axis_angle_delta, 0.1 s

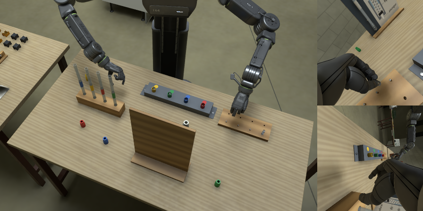R 420 -233 112, 53 12 -84, -22 98 0, 26, tips 13 13 104, 12 66 105, 6 37 62, -8 34 56, -18 33 50. L 541 345 108, 1 1 -100, -93 37 0, 2, tips 13 -30 104, 20 -42 105, 5 -47 106, -8 -34 50, -18 -33 46. Base. Camera 1362 63 1287, -57 -5 -82, -9 100 0

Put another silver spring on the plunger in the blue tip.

right position: 0.0 0.0 0.0; gripper: 2.6; thumb: 0.0 0.0 0.0; index: 0.0 0.0 0.0; middle: 0.0 0.0 0.0; ring: 0.0 0.0 0.0; little: 0.0 0.0 0.0
left position: -2.7 -6.6 0.6; rotation: -0.15 0.09 -0.99 3.1; gripper: 0.0; thumb: 0.1 -0.6 -0.1; index: -0.1 0.2 -0.1; middle: -0.1 0.4 -0.2; ring: 0.0 0.0 0.0; little: 0.0 0.0 0.0
base: 0.0 0.0 0.0
